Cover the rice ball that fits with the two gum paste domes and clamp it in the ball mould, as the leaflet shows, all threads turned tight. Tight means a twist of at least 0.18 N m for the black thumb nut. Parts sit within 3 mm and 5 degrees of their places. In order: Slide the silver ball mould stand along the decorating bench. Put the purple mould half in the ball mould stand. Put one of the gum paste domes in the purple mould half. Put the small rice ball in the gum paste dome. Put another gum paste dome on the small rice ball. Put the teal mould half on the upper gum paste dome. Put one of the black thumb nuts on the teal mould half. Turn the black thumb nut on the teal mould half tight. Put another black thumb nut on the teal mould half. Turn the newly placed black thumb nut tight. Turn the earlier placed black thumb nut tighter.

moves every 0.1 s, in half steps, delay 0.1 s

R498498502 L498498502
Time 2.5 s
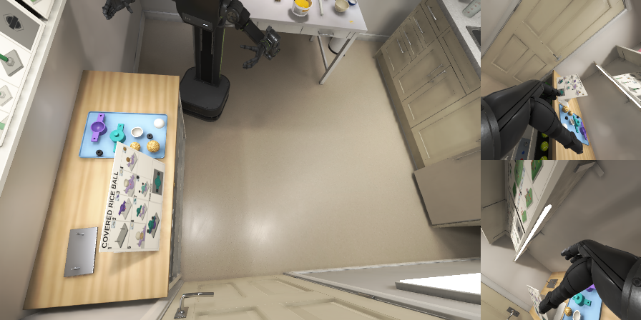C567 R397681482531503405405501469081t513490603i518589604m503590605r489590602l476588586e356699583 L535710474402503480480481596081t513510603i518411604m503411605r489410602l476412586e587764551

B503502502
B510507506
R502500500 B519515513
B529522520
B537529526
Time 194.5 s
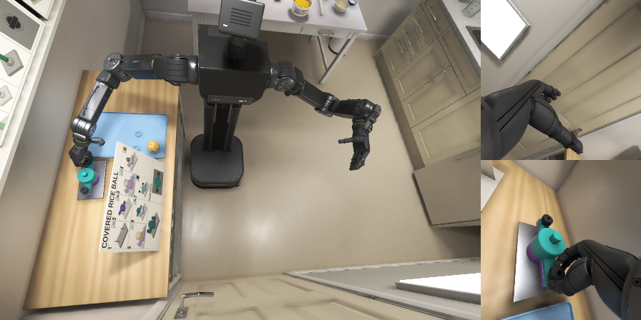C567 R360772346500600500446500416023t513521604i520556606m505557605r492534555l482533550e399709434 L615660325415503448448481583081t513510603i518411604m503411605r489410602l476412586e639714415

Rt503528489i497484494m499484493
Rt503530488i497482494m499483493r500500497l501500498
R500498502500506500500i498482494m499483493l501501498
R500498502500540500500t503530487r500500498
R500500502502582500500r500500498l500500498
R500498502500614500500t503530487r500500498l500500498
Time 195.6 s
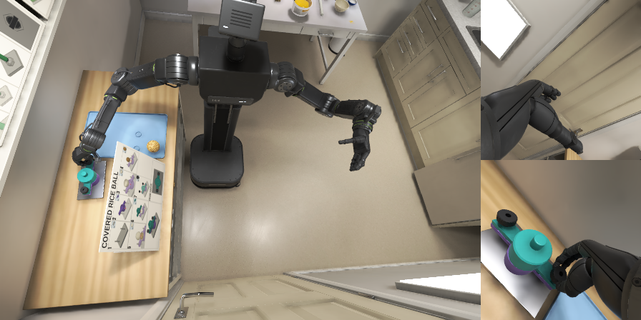C567 R361772345500600500404500474016t501524602i521550605m505556606r492534549l482534544e403721426 L615660325415503448448480583081t513510603i518411604m503411605r489410602l476412586e639714415

Rt520529487
Rt521530487l500501499
Rt512516496i498493498m500490496
Rt499500500i499500500m500499500r500499501l500500501
Rt499499500i499501500m500501500l500499501
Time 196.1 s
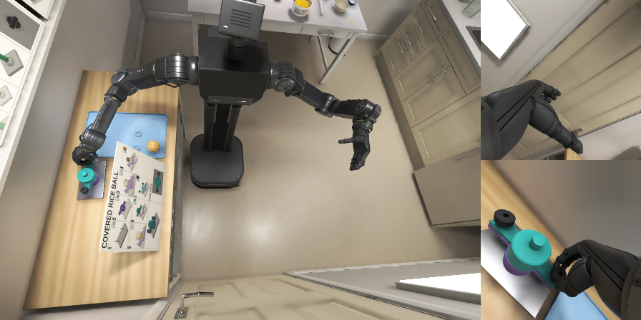C567 R361772346500600500403500474017t503524603i522551605m505556606r492535547l482535542e403721426 L615660325415503448448480583081t513510603i518411604m503411605r489410602l476412586e639715415

Rt499498500i499501500m499501500
Rt500498499i499501499m499502499
Rt500497500i499501499m500503500
Rt504492501i500508500m500507500r500500503l500500501
Rt507491502i500512500m501508500l500500503
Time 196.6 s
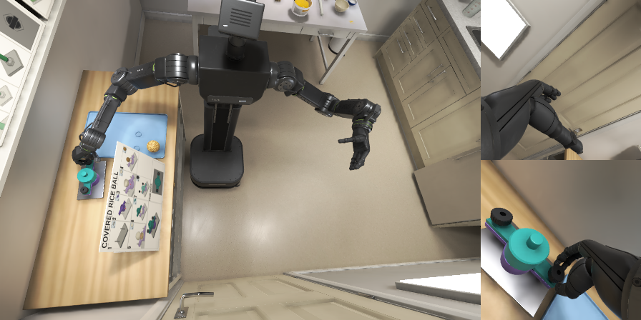C567 R360772347500600500403500475027t502519603i521557605m505561606r492534549l482534544e403721426 L615660325415503448449481584081t513510603i518411604m503411605r489410602l476412586e639714415

Rt508493502i498511500m500505500r500499503l500499503
R500498502t507497501i498504500r499501503l501499505
Rr500500504
Rt503500500m500500499r500501503
Rr500500502
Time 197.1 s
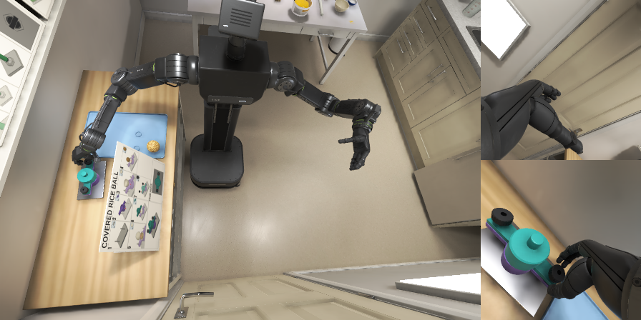C567 R360772346500600500403500475041t512513605i520566605m505566605r492534555l482533549e403721426 L615660325415503448448481583081t513510603i518411604m503411605r489410602l476412586e639714415

hold
hold
R500500502500458500500
R500500502500416500500
R501498504500382500500e477432556
R501496504498378500500
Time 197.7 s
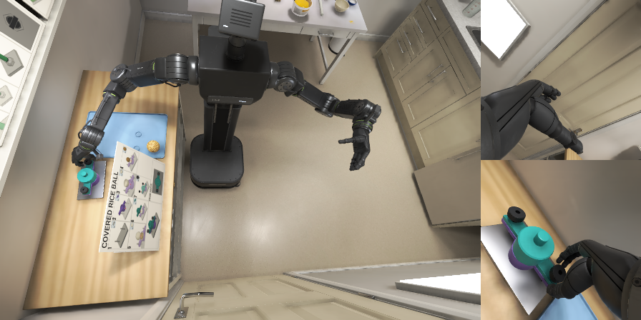C567 R361772346501600501418501443041t512513605i520566605m505566605r492534555l482533550e402716431 L615660325415503448449480583081t513510603i518411604m503411605r489410602l476412586e639714415

R498494502496410501500
R498494500496450501500
hold
R500498500
hold
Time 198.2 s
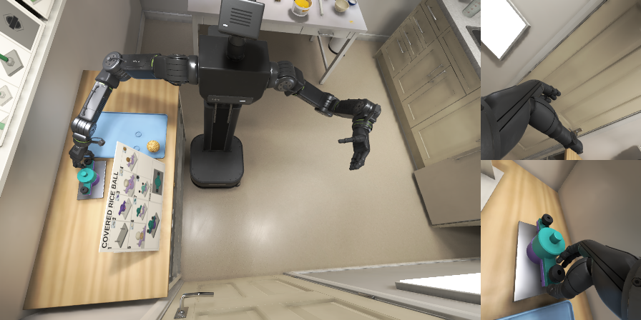C567 R360772346500600500446500416041t512513605i520566605m505566605r492534555l482533550e398708433 L615660325415503448448481583081t513510603i518411604m503411605r489410602l476412586e639714415

hold
Rt500505500i500495500m500496500
hold
Rt500505500i500495500m500496501
Rt500505500i500495500m500496501
Rt500505500i500495500m500495500
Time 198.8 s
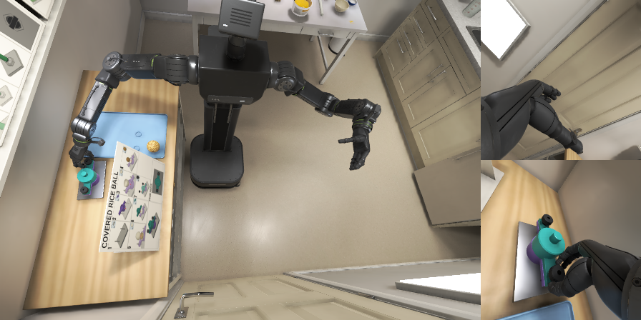C567 R360772346500600500446500416031t513518605i520561605m505562605r492534555l482533550e398708433 L615660325415503448448481583081t513510603i518411604m503411605r489410602l476412586e639714415

Rt500505500i500495500m500494500
Rt500505500i500495500m500494500
Rt500500499i500499500m500495500
R500500502t501508498i500496499m500497498
Rt502521494i499490497m500492496r500500498l500500499
Rt503531488i498485495m500487494l500500498
Rt504532486i497484494m500486493r500500497
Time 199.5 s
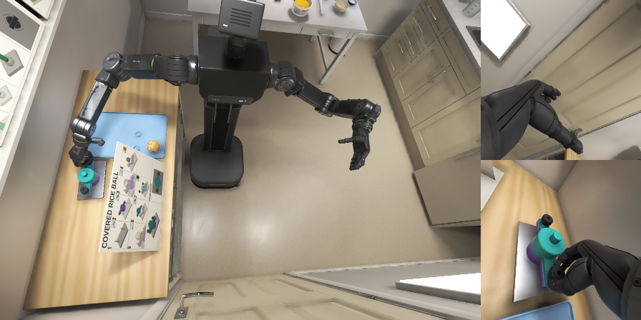C567 R360772346500600500446500416021t513522605i520556605m505556605r492534554l482533549e398708433 L615660325415503448448481583081t513510603i518411604m503411605r489410602l476412586e639714415

R500498500t504532486i497483494m499484493l501500498
R498498498r500500498l501500498
R497498496t504529488i498484494m499486494r500500498
Rt505532486i498483494m500485494r500500498l500500498
Rr500500498l500500498
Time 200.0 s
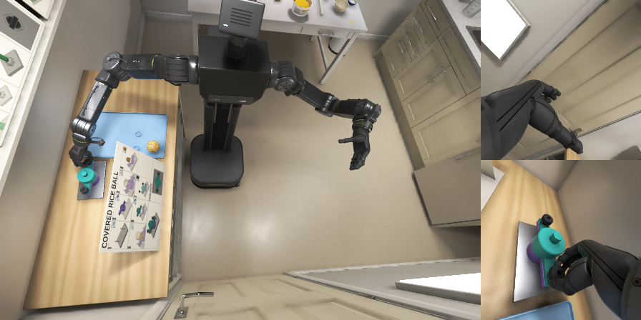C567 R360772346500600500446500416020t512522605i520555605m504555605r492533551l483533546e398708433 L615660325415503448449481583081t513510603i518411604m503411605r489410602l476412586e639714415

Rm500486494r500500498
Rr500501498l500501498
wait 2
R500498502
R503498506t506533485r500501499l500501499
hold
R503498506t504525491i498487496m500490496
